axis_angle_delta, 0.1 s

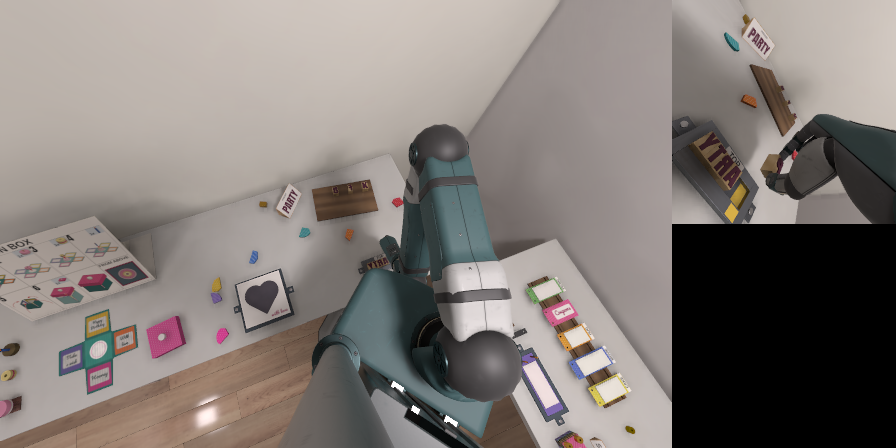R 305 167 88, 32 -10 -94, 56 82 10, 13, tips 15 27 124, 15 65 125, 7 45 63. Base. Head 31 69. Camera -12 201 984, 31 19 -93, 51 -86 0

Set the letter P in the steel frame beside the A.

position: -0.8 -2.3 -2.2; rotation: 0.14 0.17 -0.98 4.1; gripper: 0.0; thumb: 0.1 0.9 -0.2; index: 0.1 -0.8 -0.2; middle: 0.0 0.0 0.1
base: 0.0 0.0 0.0
